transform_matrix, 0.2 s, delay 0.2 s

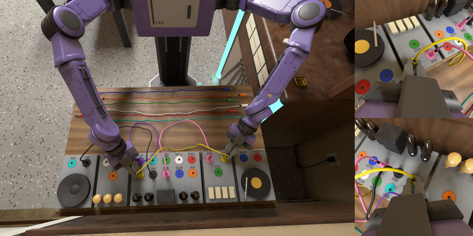R 725 -154 73, 53 38 -76, 58 -81 0, 11. L 668 203 73, 59 -40 -70, -57 -82 0, 12. Base. Camera 798 -11 802, -37 2 -93, 3 100 2
right matrix: 0.622 0.580 0.525 0.725 0.441 -0.814 0.378 -0.154 0.647 -0.003 -0.763 0.073; gripper: 0.011
left matrix: 0.578 -0.565 0.589 0.668 -0.399 -0.825 -0.401 0.203 0.712 -0.003 -0.702 0.073; gripper: 0.012
base: 0.000 0.000 0.000

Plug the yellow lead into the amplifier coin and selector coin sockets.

right matrix: 0.628 0.580 0.519 0.725 0.442 -0.814 0.376 -0.154 0.641 -0.006 -0.768 0.072; gripper: 0.025
left matrix: 0.584 -0.565 0.583 0.667 -0.397 -0.825 -0.403 0.203 0.708 0.004 -0.706 0.073; gripper: 0.023
